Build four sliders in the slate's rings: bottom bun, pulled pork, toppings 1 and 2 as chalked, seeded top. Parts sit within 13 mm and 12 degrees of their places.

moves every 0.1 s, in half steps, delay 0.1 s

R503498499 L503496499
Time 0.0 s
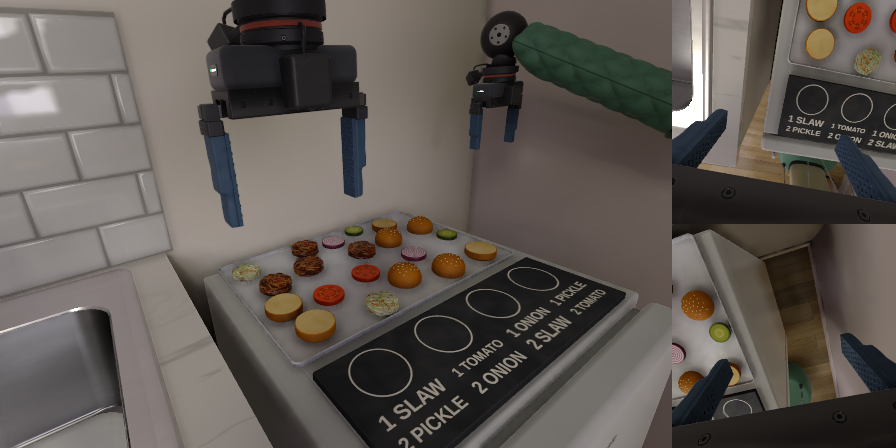C522 R586539453500600500585500553110e680529381 L490527327500600500585500553110e466479203

R503498499 B500502500
B500507499
B500514497
B500521495
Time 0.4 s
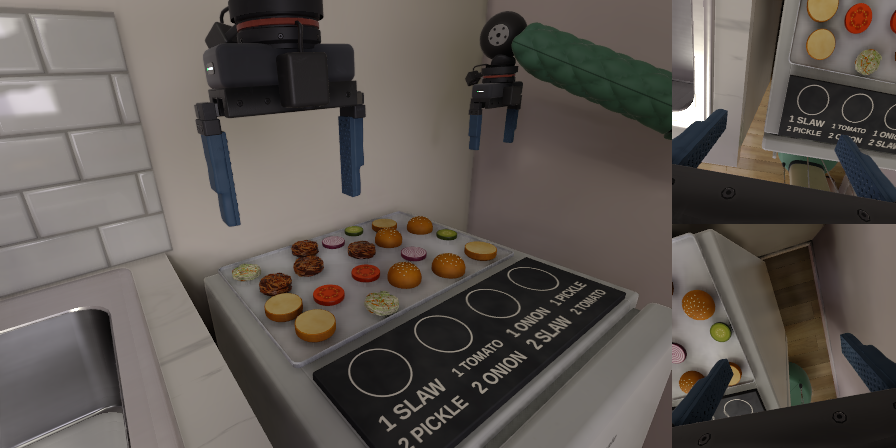C522 R585539452500600500585500553110e678529379 L488527327500600500585500553110e464479202

B501527494
B501534492
R499496497 B501540491
B501546490
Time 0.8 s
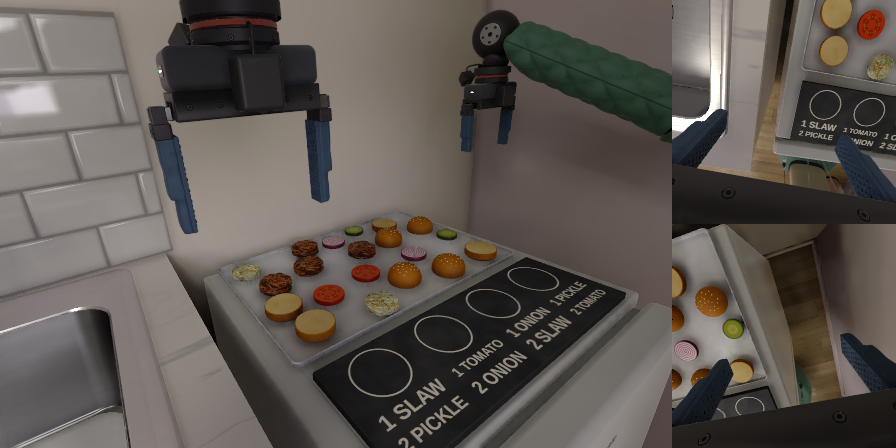C522 R577539446500600500586500551110e669529372 L478527324500600500586500551110e452479199

B501548490
B501552489
B502554489
B502556488
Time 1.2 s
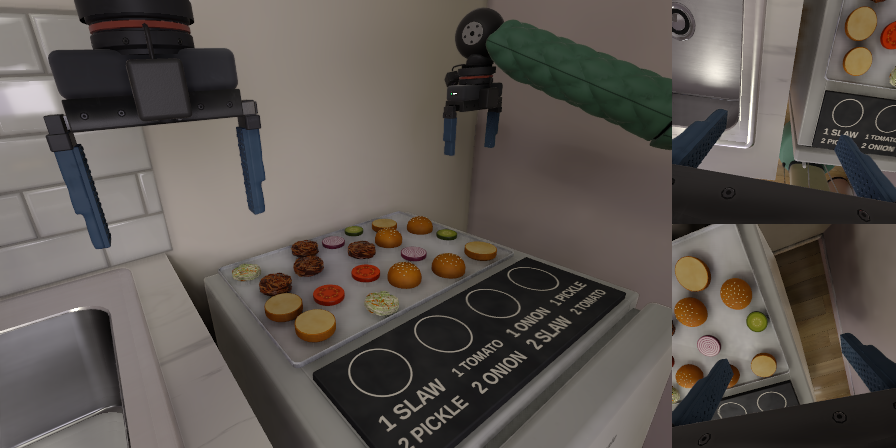C522 R566539438500600500588500548110e655529361 L463527318500600500588500548110e433479195

B501557488
B501556488
B501555489
B502553489
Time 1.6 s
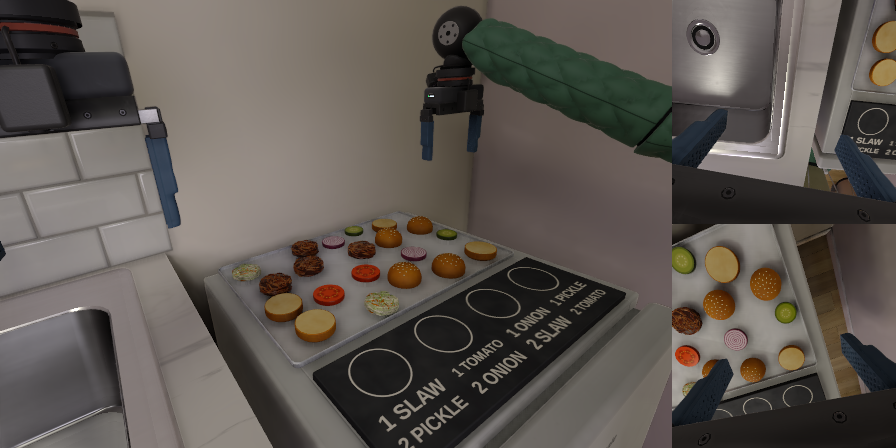C522 R553539429500600500589500545110e640529349 L446527313500600500589500545110e412479191

L506496499 B501550489
B501545490
B501539492
B501533493
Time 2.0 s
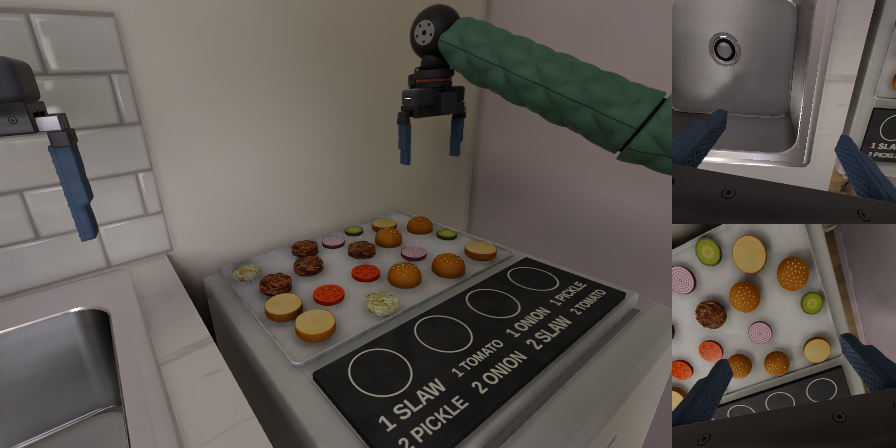C522 R542539423501600500590500543110e627529340 L431527309500600500590500543110e394480189

B501527494
B500520496
B500513497
B500506498
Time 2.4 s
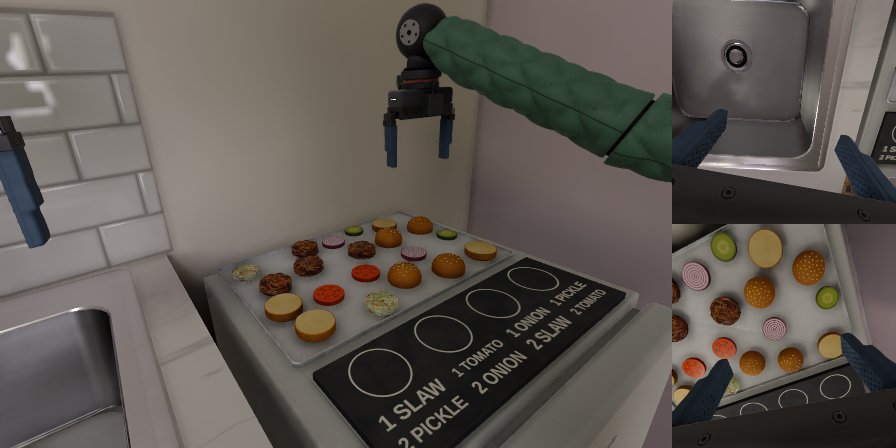C522 R537539420500600500591500542110e621529336 L425527308500600500591500542110e386480188

hold
hold
hold
hold
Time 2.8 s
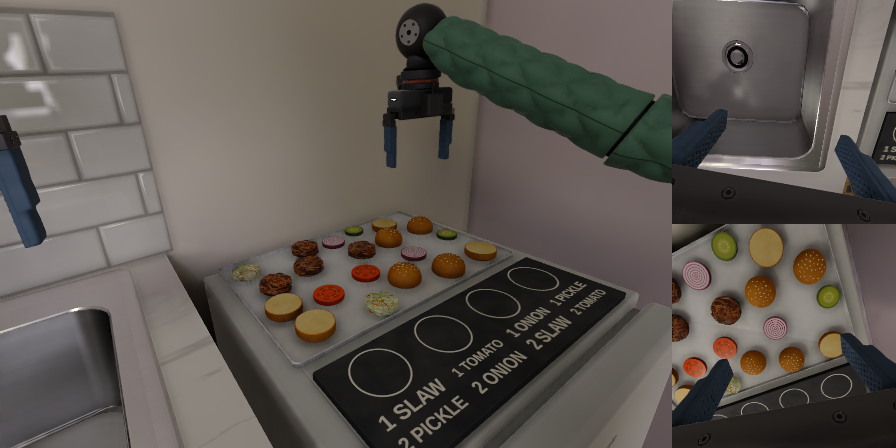C522 R537539420500600500591500541110e621529336 L425527308500600500591500541110e385480188

hold
R509504494500498500460e505494506 L519508511500498500460
R520512492500496500460e524492507 L542518527500496500460
R531524490500494500460e543490508 L566530545500494500460
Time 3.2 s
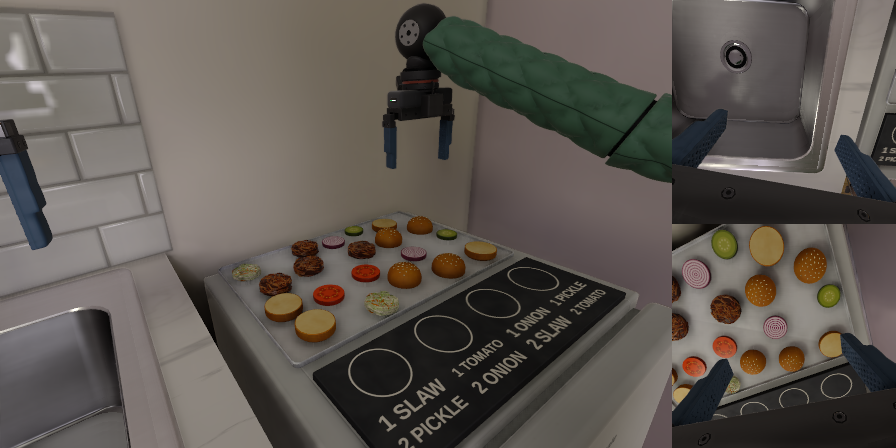C522 R538540419501600500590499543096e624529336 L428529310501600500590500543100e386483191

R537528489500494500472e555486511 L578538556500494500469
R542536485499494502500e571482513 L586546562500494500500
R544540482499494502500e576478513 L584546561
R546544479e565488501 L583546560502496501500
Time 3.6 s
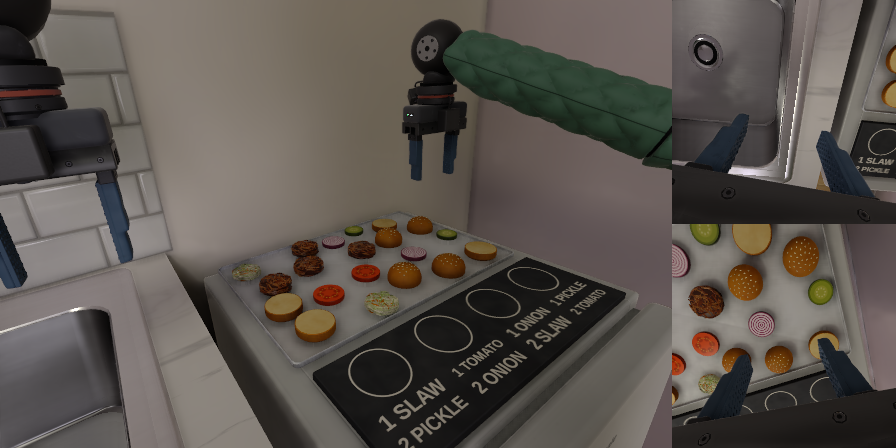C522 R546548416500600500589500546068e639526337 L444538322501600500589500546069e393495207

R546544479500494500500 L584550561502494501500
R544544479 L584550561502494501500
R544542482500494500500 L581550559500494500500
R544546479499494502500 L583552560500494500500
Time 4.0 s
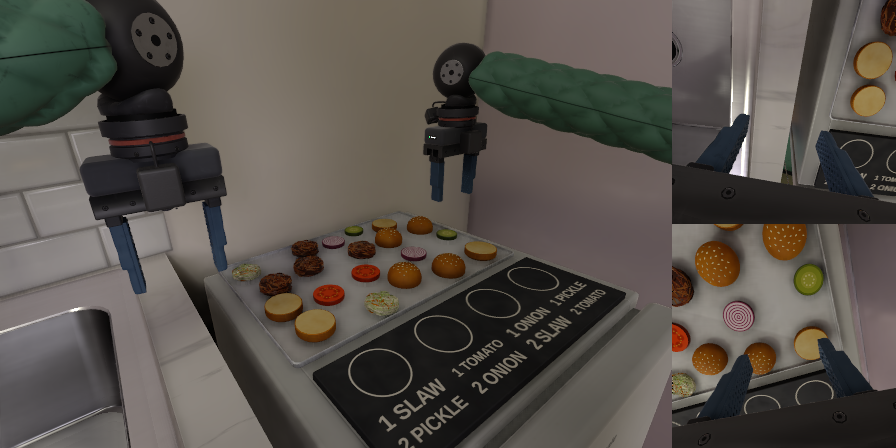C522 R555557412501600500587499550068e650528333 L461549335500600500587500550069e404506223

R544546482499494502500 L581554559500494500500
R540548484502494501500 L581556559502494501500
R537546485 L579560557e564538573
R529540486500496500500 L573560553502496501500e564534566
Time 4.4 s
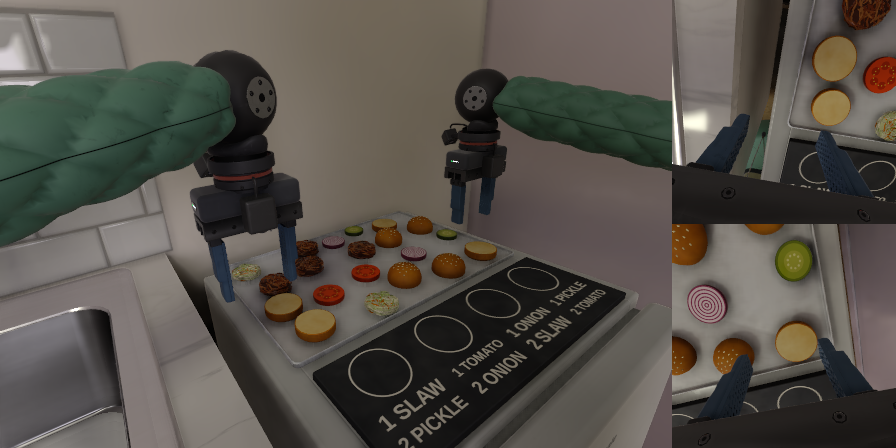C522 R563567409500600500585500553068e659530327 L477561348500600500585500553069e416516237

R521534488500494500500 L561560545501494498500e561532556
R513526492500494500500 L544556531501494498500
R507520493500494500500 L525546517502494501500
R503508495 L510524507
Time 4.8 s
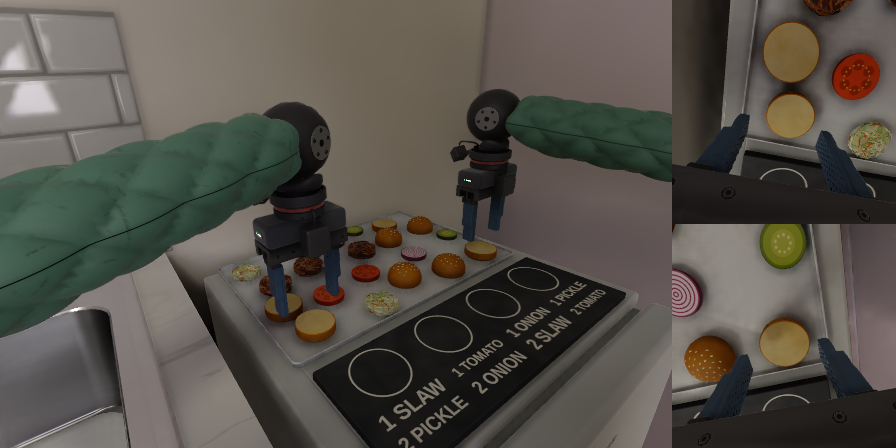C522 R566574408500600500583500556068e662531325 L487573355500600500583500556069e426521245

L503506499
R499496497 L499496497501500498500
L499496497
hold
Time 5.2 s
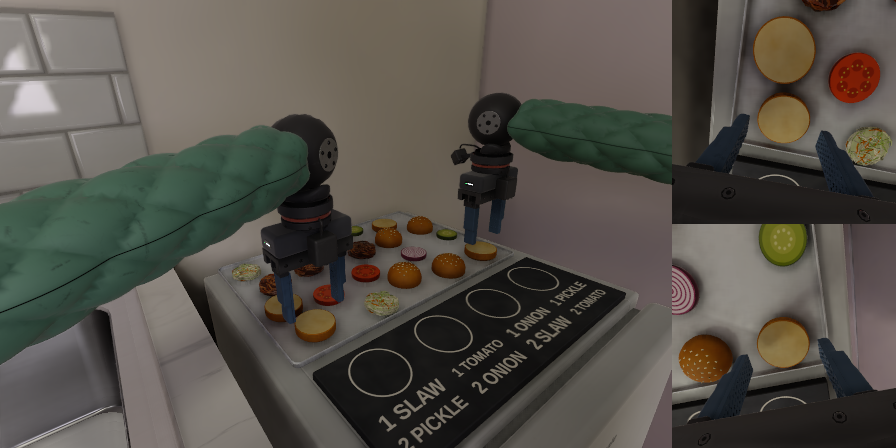C522 R567575408500600500582500557068e662531325 L488574356500600500582500557069e426522245

hold
hold
R498494496 L498496496
R498492496 L496494495
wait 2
